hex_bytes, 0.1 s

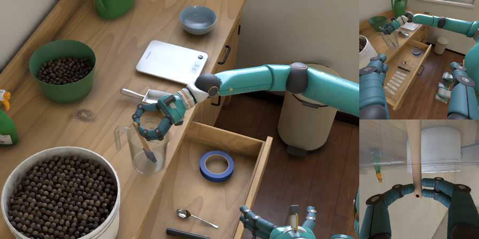R -91 1213 1002, -83 27 -48, 51 1 -86, 12, tips 0 -17 130, 12 12 131, -12 12 130. L 237 1061 646, -9 50 86, 100 2 9, 126, tips 0 75 145, 12 -74 147, -12 -74 147. Camera 1540, 2 76 65, 100 -2 0

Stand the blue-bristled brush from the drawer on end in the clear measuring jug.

7E17FF7CB7FC83D809DBB8007EC80180081A80180081A801800800800800800800000800800800800800800800800800
